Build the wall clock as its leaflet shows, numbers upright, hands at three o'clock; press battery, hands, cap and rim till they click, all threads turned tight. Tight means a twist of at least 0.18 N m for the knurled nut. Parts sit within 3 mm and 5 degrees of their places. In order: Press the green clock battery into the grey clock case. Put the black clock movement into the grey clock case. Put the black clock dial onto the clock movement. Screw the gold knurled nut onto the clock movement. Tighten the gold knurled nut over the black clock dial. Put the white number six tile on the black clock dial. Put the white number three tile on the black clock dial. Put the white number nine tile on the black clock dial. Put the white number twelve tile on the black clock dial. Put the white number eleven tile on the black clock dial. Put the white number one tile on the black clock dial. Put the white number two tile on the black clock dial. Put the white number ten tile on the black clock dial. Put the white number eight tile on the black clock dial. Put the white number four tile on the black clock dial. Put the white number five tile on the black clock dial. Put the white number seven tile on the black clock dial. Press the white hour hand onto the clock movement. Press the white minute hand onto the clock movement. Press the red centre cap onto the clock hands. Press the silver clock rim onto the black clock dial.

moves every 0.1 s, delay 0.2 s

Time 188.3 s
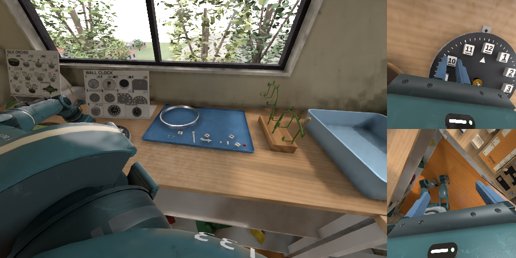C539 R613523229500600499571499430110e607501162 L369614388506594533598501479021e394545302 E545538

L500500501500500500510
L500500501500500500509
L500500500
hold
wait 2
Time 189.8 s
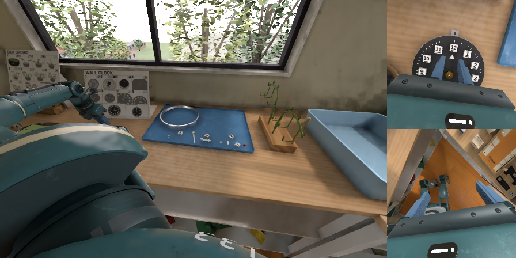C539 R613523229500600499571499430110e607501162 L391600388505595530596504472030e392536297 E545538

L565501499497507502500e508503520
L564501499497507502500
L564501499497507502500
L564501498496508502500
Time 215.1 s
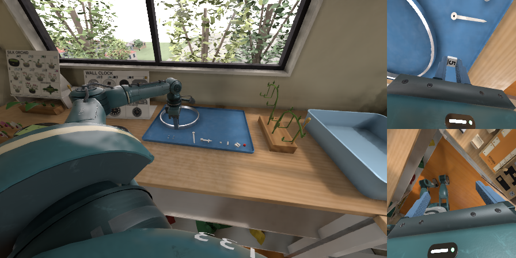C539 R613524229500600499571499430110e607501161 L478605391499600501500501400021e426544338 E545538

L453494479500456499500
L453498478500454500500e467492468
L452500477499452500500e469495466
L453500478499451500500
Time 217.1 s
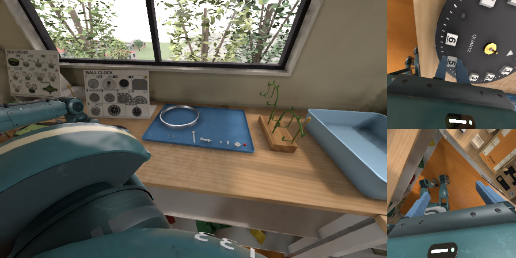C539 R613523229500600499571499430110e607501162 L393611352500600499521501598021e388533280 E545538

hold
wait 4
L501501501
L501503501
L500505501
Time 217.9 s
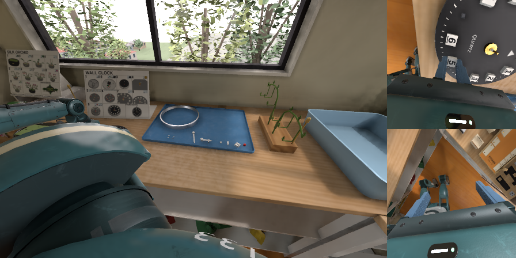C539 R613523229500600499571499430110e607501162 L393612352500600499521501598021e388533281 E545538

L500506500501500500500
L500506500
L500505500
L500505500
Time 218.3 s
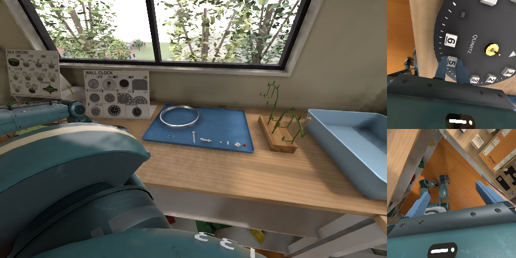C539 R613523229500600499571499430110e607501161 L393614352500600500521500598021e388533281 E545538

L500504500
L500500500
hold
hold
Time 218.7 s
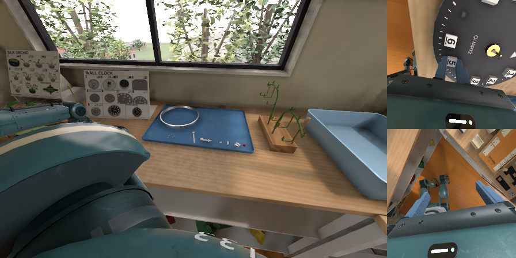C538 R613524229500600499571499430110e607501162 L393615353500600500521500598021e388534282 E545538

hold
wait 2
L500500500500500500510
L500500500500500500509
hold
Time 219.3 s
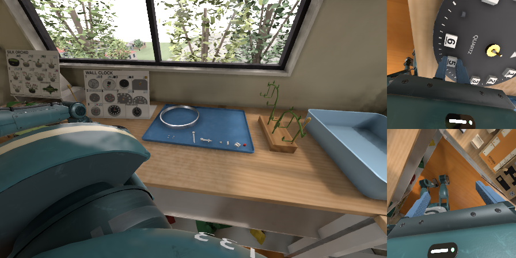C539 R613523229500600499571499430110e607501162 L393615352500600500521500598022e388534281 E545538

hold
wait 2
L501488500
L504476500500501500500
L519470502500507500500
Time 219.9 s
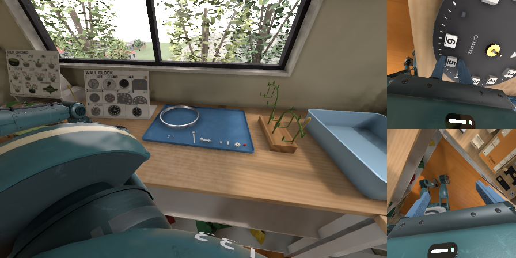C539 R613523229500600499571499430110e607501162 L394614352500600500521500598030e388534281 E545538

L537471506500513500500
L551480509500517500500
L558491510499519500500e504503525
L562497510499521500500e506505531
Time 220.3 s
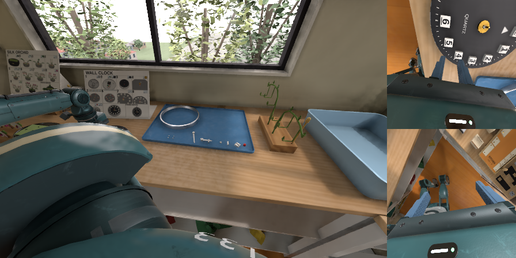C539 R613523229500600499571499430110e607501162 L404602354500600500534500594030e389530281 E545538

L562499510500522500500e508506534
L562500509500524500500e511506537
L563500510500525499500e515508541
L563501509500526500500e519512544
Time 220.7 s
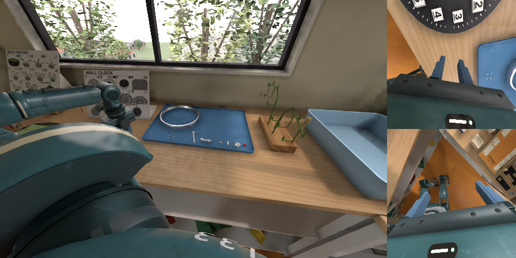C539 R613523229500600499571499430110e607501162 L431600359499600500562500579030e391531294 E545538

L561501509500526500500
L563501509500527499500
L562501508500527499500
L561500506500527500500
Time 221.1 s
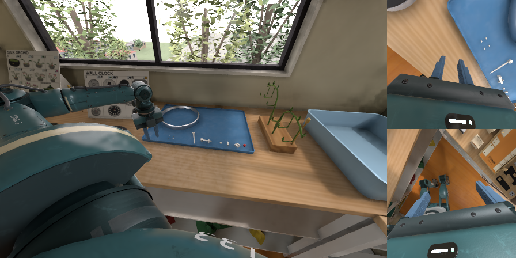C539 R613524229500600499571499430110e607501161 L458601363499600500587501549030e399536313 E545538

L562500506500527500500
L562500506500527500500
L563500505501527499500
L562500504501527499500
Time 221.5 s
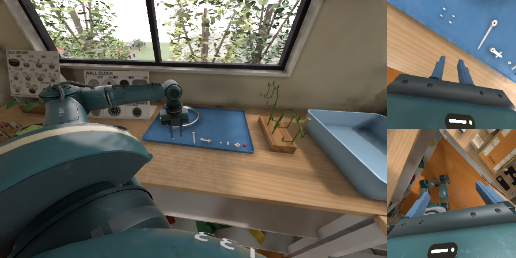C539 R613524229500600499571499430110e607502161 L486601366499600500600501509030e415541331 E545538

L563500504500527500500
L563500504500525500500
L564501504500525499500
L562501503501524499500e558501510
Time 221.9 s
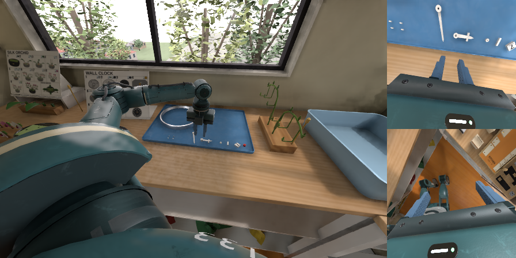C539 R613524229500600499571499430110e607501161 L513601368499600500595501469030e438545344 E545538

L563501503501523500500
L561505503501521500500
L557511502500519499500
L544520502500517499500
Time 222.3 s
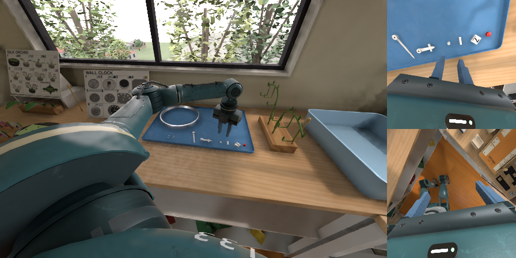C539 R613523229500600499571499430110e607501162 L540600369498600501578502438030e465547349 E545538

L528527502501513500500
L513526502501507499500
L503520502
L499510502
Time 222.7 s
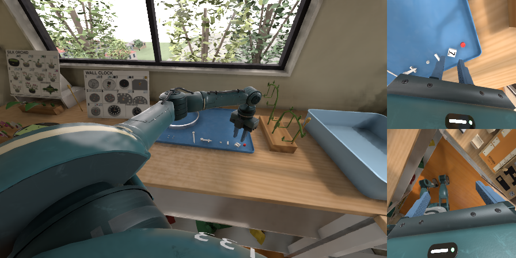C539 R613523229500600499571499430110e607501162 L557609370498600501562502421030e486550345 E545538

L500503500500500500500
L500500500
hold
hold
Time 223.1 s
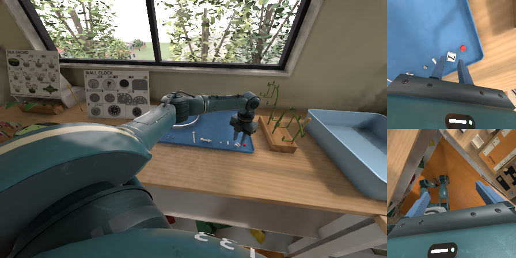C539 R613523229500600499571499430110e607501162 L558613370499600501561501421030e487553345 E545538

hold
L500505500
L499509501500499500500
L499512501
L500513500
L500510499
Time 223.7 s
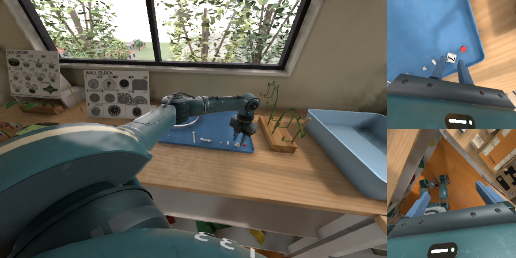C539 R613523229500600499571499430110e607501162 L557615370499600501562501421030e487553345 E545538

L500506500
hold
hold
L501500500500500500479
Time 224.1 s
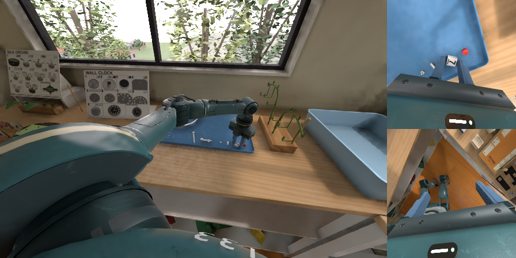C539 R613523229500600499571499430110e607501162 L557619370499600501562501421030e487555344 E545538

hold
L500500500
hold
hold
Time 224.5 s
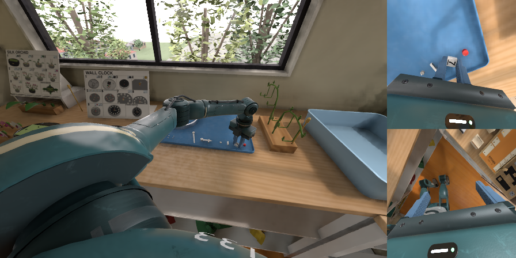C539 R613523229500600499571499430110e607501162 L558619370499600501562501421022e487556344 E545538

hold
L500488500
L498475500500499500500e495486504
L489462499500495500500e485479508
L475459498500490500500
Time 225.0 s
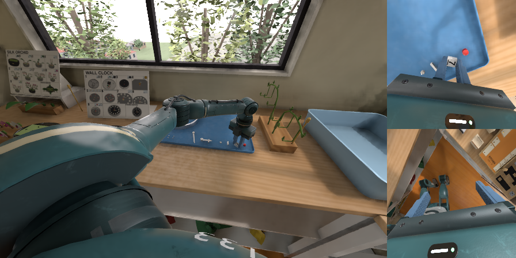C539 R613523229500600499571499430110e607501161 L557618370499600501562501421021e487555344 E545538

L459467497500486500500
L446479497500484500500
L439490496499482501500
L437497495499481501500
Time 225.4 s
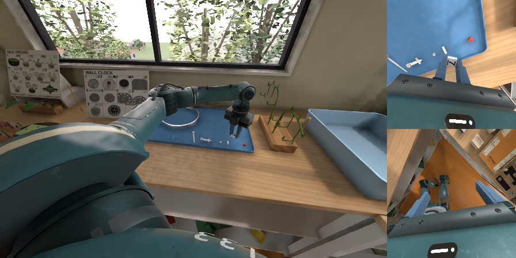C539 R613523229500600499571499430110e607501162 L547602370500600502572502431021e474547348 E545538

L438499495499480500500
L436500496499479500500
L436500496499478501500
L437500495500478501500
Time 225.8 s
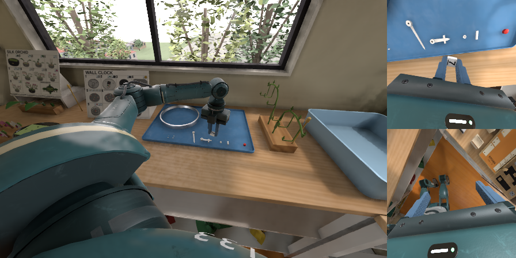C539 R613523229500600499571499430110e607501162 L521599368500600502588501453021e448546347 E545538

L438501495500477500500
L438500496499477500500
L437500496499477500500
L438500496500476500500
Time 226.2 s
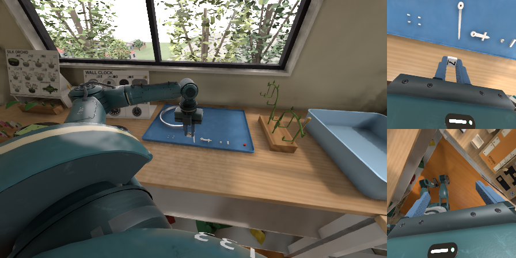C539 R613523229500600499571499430110e607501162 L494599366500600501599500485021e424543337 E545538

L438500496500476501500
L438499496499477501500e468488460
L438499495499476500500e471492458
L439500496500477500500
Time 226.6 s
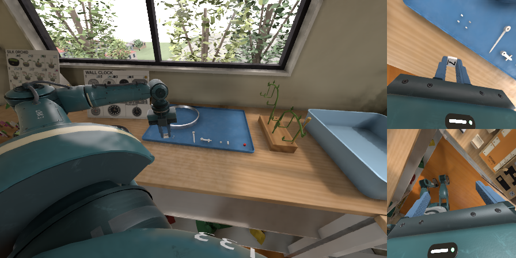C539 R613523229500600499571499430110e607501162 L467599364500600501598500520021e405537321 E545538

L437500496500476500500
L438500496500477501500
L438500496500477501500
L437500496500478500500
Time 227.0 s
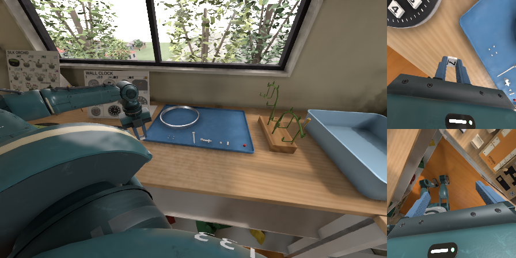C539 R613524229500600499571499430110e607502161 L440600362500600500585500553021e394534302 E545538

L437499496500479500500e493498473
L438499496500479501500e495500478
L439500497500480501500e497500485
L439500497500481500500e498500489
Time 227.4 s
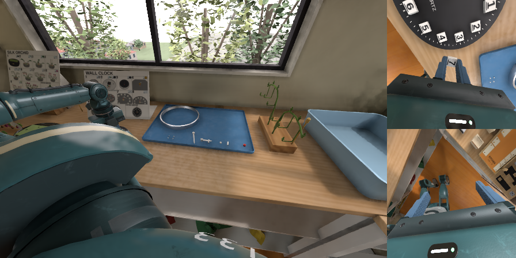C539 R613524229500600499571499430110e607501161 L412600360500600500563500578021e390531289 E545538

L439504496500482500500e499502494
L442509496500483500500e499507500
L455517497500486501500
L469524499500489501500
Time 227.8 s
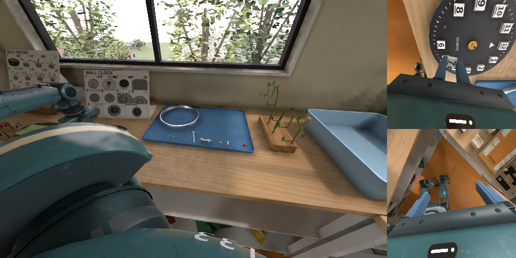C539 R613523229500600499571499430110e607501162 L386600358501600499537501593021e389531284 E545538

L485524500500494501500
L495518500
L500509500
hold
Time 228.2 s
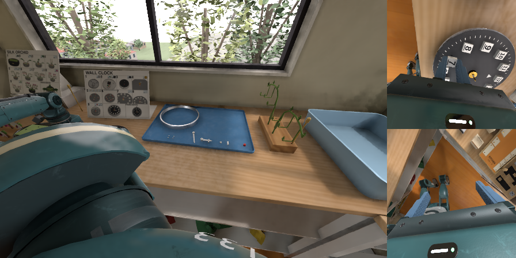C539 R613523229500600499571499430110e607501161 L371609357500600499521501598021e389535286 E545538

hold
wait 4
L500501500
L501501500
L501503500
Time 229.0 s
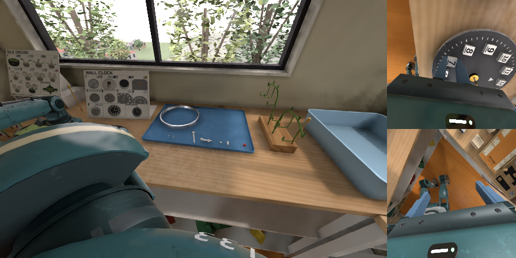C539 R613523229500600499571499430110e607501162 L371611357500600499521501598021e389536286 E545538

L501504500500499500500
L500505500
L500506500
L500506500
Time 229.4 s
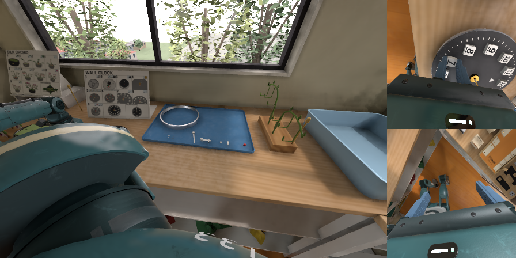C539 R613523229500600499571499430110e607501162 L371613357500600499521501598021e389536287 E545538

L500506500
hold
L500500500
hold
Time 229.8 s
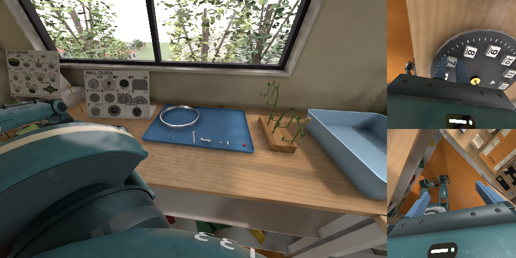C538 R613523229500600499571499430110e607501162 L371615357500600499521501598021e389537287 E545538

hold
hold
hold
hold
L500500500500500500510
L500500500500500500509
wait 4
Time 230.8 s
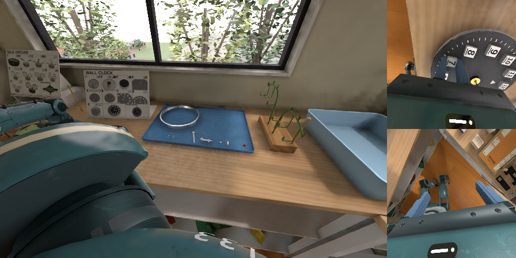C539 R613523229500600499571499430110e607501162 L371614357500600499521501598021e389537287 E545538

hold
hold
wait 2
L501487500
L505475501500500500493
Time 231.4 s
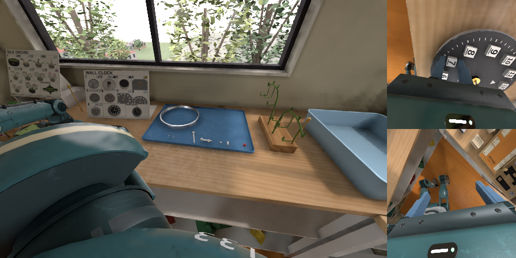C539 R613523229500600499571499430110e607501162 L371614357500600499521501598030e389537287 E545538

L521469503
L539471506
L552481508
L561491509
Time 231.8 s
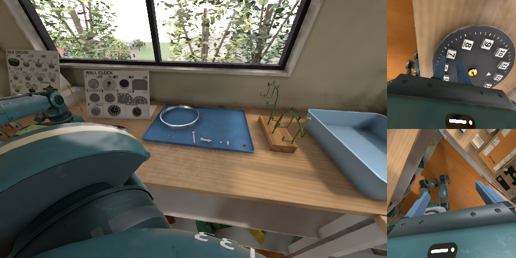C539 R613523229500600499571499430110e607501162 L375606357500600499521501598023e389533285 E545538

L563497510e503498513
L564500510e504503519
L564501510500499500500e506503524
L565501510e508504528
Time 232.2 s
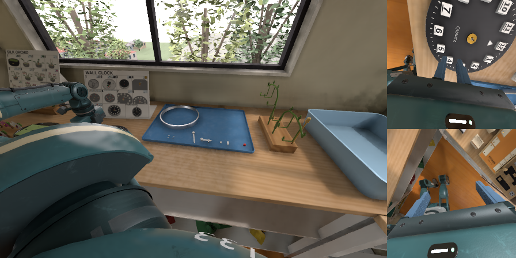C539 R613523229500600499571499430110e607501162 L400600361499600499520501598023e390530288 E545538

L563501509e511505532
L563500510e514507535
L564500510500499499500e518510539
L564501510e521510539
